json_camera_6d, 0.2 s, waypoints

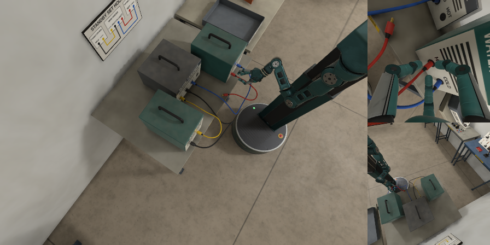R 410 -337 1323, -71 -14 69, 8 -99 -12, 33, tips 0 -25 153, 21 12 152, -22 12 153. Base. Camera 2102, -3 -29 -96
{"arm": {"position": [0.410, -0.337, 1.323], "rotation": [-0.700, 0.032, -0.714, 0.081, -0.989, -0.124], "gripper": 0.033, "thumb": [0.000, -0.025, 0.153], "index": [0.021, 0.012, 0.152], "middle": [-0.022, 0.012, 0.153]}, "base": [0.000, 0.000, 0.000]}

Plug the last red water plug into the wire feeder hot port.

{"arm": {"position": [0.391, -0.292, 1.307], "rotation": [-0.649, 0.126, -0.750, -0.059, -0.992, -0.116], "gripper": 0.033, "thumb": [0.000, -0.025, 0.153], "index": [0.021, 0.012, 0.153], "middle": [-0.021, 0.013, 0.153]}, "base": [0.000, 0.000, 0.000]}
